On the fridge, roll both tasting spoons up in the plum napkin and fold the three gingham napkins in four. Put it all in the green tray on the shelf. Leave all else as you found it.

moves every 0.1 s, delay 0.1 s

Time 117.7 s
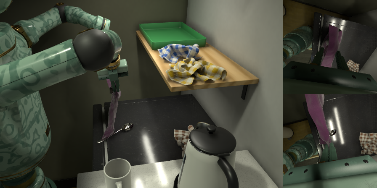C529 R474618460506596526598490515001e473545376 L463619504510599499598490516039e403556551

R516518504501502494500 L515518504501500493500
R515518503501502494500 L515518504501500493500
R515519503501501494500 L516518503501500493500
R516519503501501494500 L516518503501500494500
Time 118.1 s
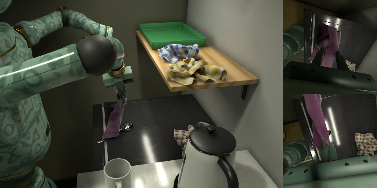C529 R480626462515595527597482513001e474549378 L469627506520598501597481516039e405560551

R516519503501502494500 L516518503500500494500
R516518503501502494500 L516517504500499494500
R516517503501501495500 L515517503500499495500
R516517503502501495500 L516517503500500495500
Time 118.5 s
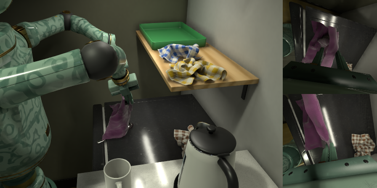C529 R487633463522594527596474511001e474554381 L476634507527596501595473517039e407565551

R517517503502502495500 L517517503500500495500
R517517504502501495500 L517516503499500495500
R517517504502501495500 L517516503499500496500
R518516503502501495500 L517516503499500496500
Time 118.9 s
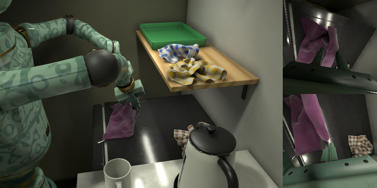C529 R495641465529591529594467508001e475559383 L484642508533594500593468517039e410570549

R518515503502501496500 L517516503500500496500
R518516503502501497500 L517515504500500497500
R517516504502501497500 L517515503499500497500
R517516504502501497500 L517515504
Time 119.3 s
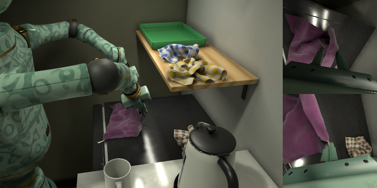C529 R502648466534589531593463506001e475566385 L491649510537593499592464517039e414574547

R517515504502501497500 L517515504e512507492
R518515503502501498500 L517515504e515506490
R518515503502501499500 L517515503499500500500
R518515503502502500500 L517515503499500501500
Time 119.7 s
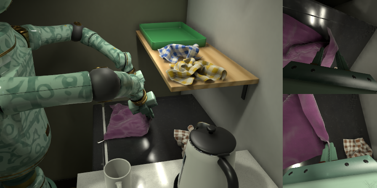C529 R510655468536587533592461504001e474573387 L499656511537593499592464517039e419577543

R517514503502502500500 L517514504498500502500
R517514503503501500500 L517514504498500502500
R516513503503501500500 L516512503498500502500
R514511503502501500500 L513510502499500502500
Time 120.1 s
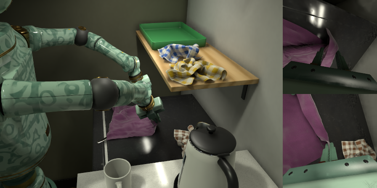C529 R517661470536586536592461501001e472581390 L506662513534594496593467518039e425581538

R511508502502501500500 L510508502499500502500
R507505501 L507505502
R503502500 L503502501
L500500500500500500500
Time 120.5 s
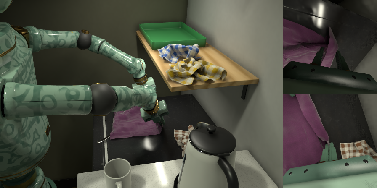C529 R521663470536586537592461499001e470585392 L509665514532595495593469518039e428584534

hold
hold
R500499500500500501500 L500502499
L500504499
L499506500
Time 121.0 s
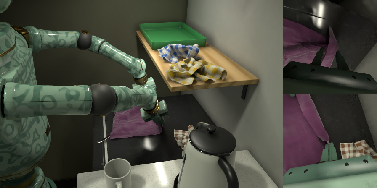C529 R521663470535586537593462499001e470585392 L509666514532595495593470518039e428584534

L499505500
L499503500
L499501500500500500507
hold
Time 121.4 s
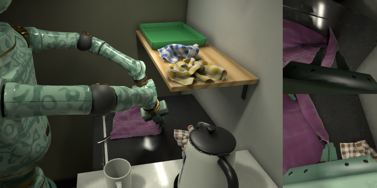C529 R521663470535586537593462499001e470585392 L509667514532595495593469518039e428585533

L499499500500500500515
hold
hold
hold
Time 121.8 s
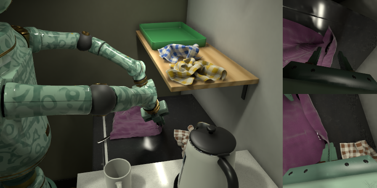C529 R521663470535586537593462499001e470585392 L509667514532595495593470518054e428585534

hold
hold
L497491499
L494481498
L491475498
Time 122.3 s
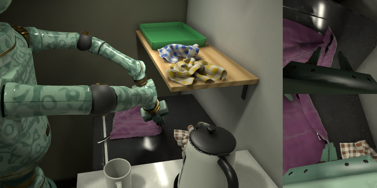C529 R521663470535586537593462499001e470585392 L508665514532595495593469518054e427583535

L489475497
L487481496500498501500
L486487494499495501497e495487507
L485490492498492502500
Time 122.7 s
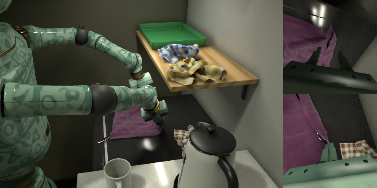C529 R521663470535586537593462499001e470586392 L503657512532595496593470520054e423578540

L484491491498489503500
L483493490498486504500
L483494489497484504497
L484494487497483504500
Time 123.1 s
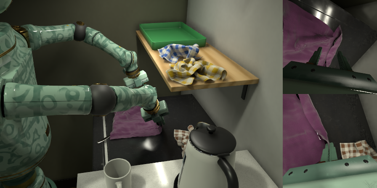C529 R521663470535586537593462499001e470585392 L497653509528596498589474537048e422574541

L484494486497482504500
L483496485497482504500
L484497485497482503500
L484497485497482503500
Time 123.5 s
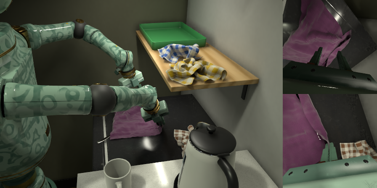C529 R521663470535586537593462499001e470585392 L490651503523597501578481560048e422571541

L485498485497483503496
L485499485497484502500
L486499486497485502500
L487499486497486501500
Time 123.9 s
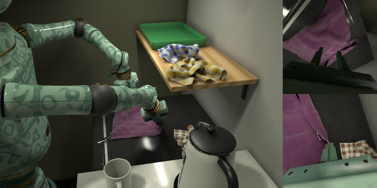C529 R521663470535586537593462499001e470585392 L484651497520598503561485578044e423570540

L488500486498486501500
L487501485498486501500
L488500485498486501497
L489500486498486501497
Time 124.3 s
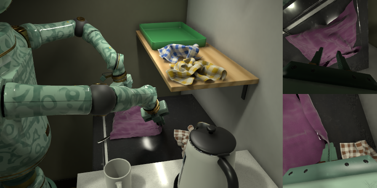C529 R521663470535586537593462499001e470585392 L479651491518598503544489589043e425569539

L489500485498486501500
L489501484497485501500
L489501484497485500500
L490501484498485500500
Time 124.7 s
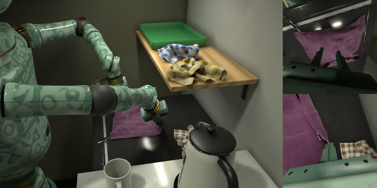C529 R521663470535586537593462499001e470585392 L474651485516599504524492597041e428569537

L490501484498485500500e510497490
L490502484498485500500e510496490
L490502483498485500497
L490502483498485501497
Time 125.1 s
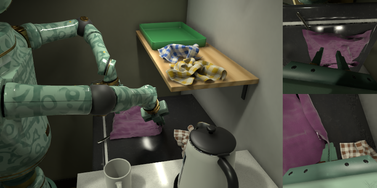C529 R521663470535586537593462499001e470586392 L470652478515599505503495600040e431567533

L490502483498485501500
L490503482498485500500
L490503482498485500500
L489504481498485500500
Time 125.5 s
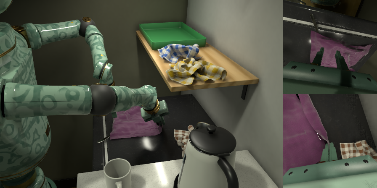C529 R521663470535586537593462499001e470585392 L466653471514599506481497598038e436568528

L489504481498486500500
L489504481498486500500
L490504481499486500500
L490508481499487500500
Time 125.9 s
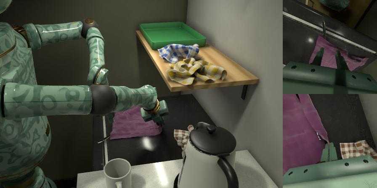C529 R521663470535586537593462499001e470585392 L462655463512599506461499592038e440569522

L489513480499488500500
L490518481499489499500
L491521483500490500500
L493518487500492500500
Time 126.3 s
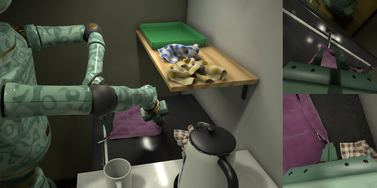C529 R521663470535586537593462499001e470585392 L458661455512599507445500584038e444574514

L495513491500495500500
L497507495
L499502498500499500500
hold
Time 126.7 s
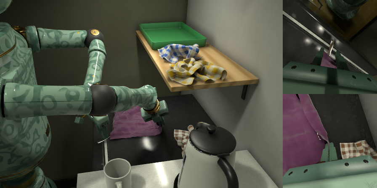C529 R521663470535586537593462499001e470585392 L456666452511599508440500580038e445577511

hold
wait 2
L500502501500500500497
L500505501500500499496
L501509502
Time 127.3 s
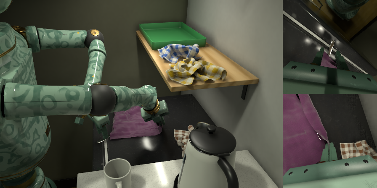C529 R521663470535586537593462499001e470585392 L456666452511599509440500580034e445578511

L501510502
L501510503
L501509502
L500507501
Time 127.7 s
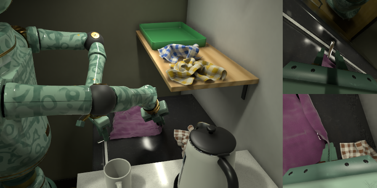C529 R521663470535586537593462499001e470585392 L457671453511599509439500580034e445581511

L500504501
hold
L500500500
L499500500500500500490
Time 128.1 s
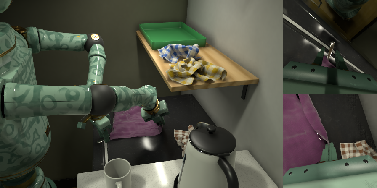C529 R521663470535586537593462499001e470585392 L457672454511599509439500580034e445582511

hold
hold
hold
L500500499500500500492
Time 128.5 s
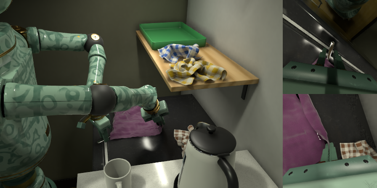C529 R521663470535586537593462499001e470585392 L457672454511599508439500580024e444582511

hold
hold
L500499500500500500493
hold
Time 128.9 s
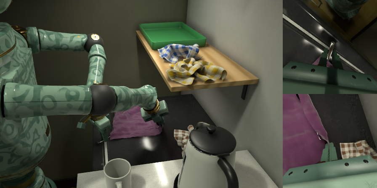C529 R521663470535586537593462499001e470585392 L457672454511599508439500580011e445582511

hold
hold
L500501500500500500491
hold
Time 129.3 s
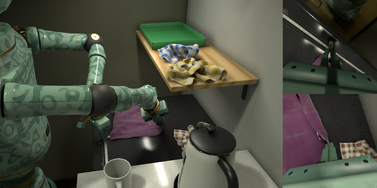C529 R521663470535586537593462499001e470585392 L457671453512599508440500580005e445581511

hold
hold
hold
hold
L500504500500503500500
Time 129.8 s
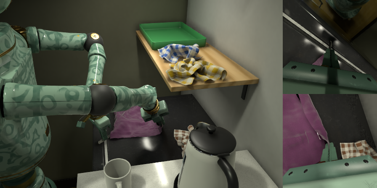C529 R521663470535586537593462499001e470586392 L457671453512599508439501580003e445581511

L500504499500507500500
L501503498500511501500
L501502497501514501500
L501502497501515500500
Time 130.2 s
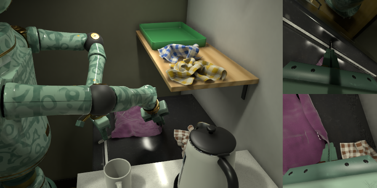C529 R521663470535586537593462499001e470586392 L458671452513599506451501587002e445581511

L500503497501515500500
L500503497500515501500
L501502497500515501500
L501502497501515501500
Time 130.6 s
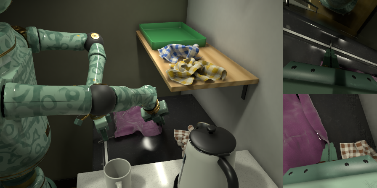C529 R521663470535586537593462499001e470585392 L458670451514599503470501595002e445581511

L501502497501515500500
L502502497501515500500
L502502498500515500500
L503502498500515500500
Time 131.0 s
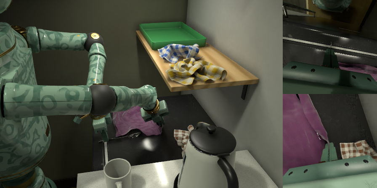C529 R521663470535586537593462499001e470585392 L459670449514599501491500600002e445581511

L503502498500516500500
L503502498501515500500
L503502498500515500500
L503501498500515500500
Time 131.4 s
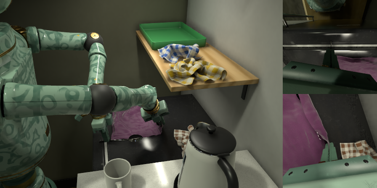C529 R521663470535586537593462499001e470585392 L460670448514599498513500599002e444580512

L503501499500515500500
L503501500500514499500
L503501500500514499500
L503500501501514500500
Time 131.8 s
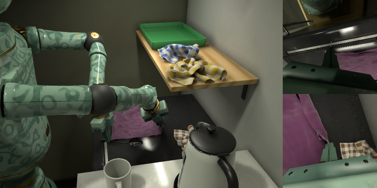C529 R521663470535586537593462499001e470585392 L461670448513599495533500594002e444580513

L503499501501514500500
L503498501500514500500
L503496501500514499500
L503495501500514499500
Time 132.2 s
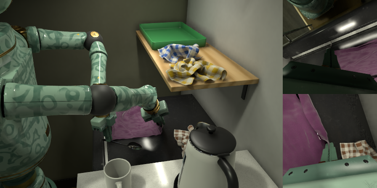C529 R521663470535586537593462499001e470585392 L463669448512599493552500586002e444579514

L503494501500514500500
L503494502500514500500
L503493502500515500500
L502493502500515500500
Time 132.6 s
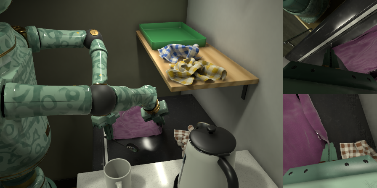C529 R521663470535586537593462499001e470585392 L464667449510599490569500573002e443577516

L503493502500514500500
L502494502500513499500
L502495502500512499500
L501496502500509500500
